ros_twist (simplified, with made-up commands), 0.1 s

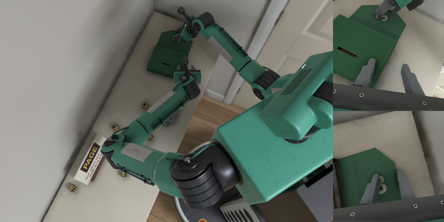R 713 -107 18, 47 30 -83, 54 -84 1, 33. L 533 -37 45, 63 -36 -68, -52 -86 -3, 51. Base. Camera 32 366 1419, 26 -16 -95, -52 -85 0

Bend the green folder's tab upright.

right_twist: {linear: {x: 0.004, y: -0.001, z: -0.005}, angular: {x: 0.00, y: 0.00, z: 0.00}}
right_gripper: {position: 0.034}
left_twist: {linear: {x: 0.000, y: 0.000, z: 0.000}, angular: {x: 0.00, y: 0.00, z: 0.00}}
left_gripper: {position: 0.050}
cmd_vel: {linear: {x: 0.000, y: 0.000}, angular: {z: 0.00}}
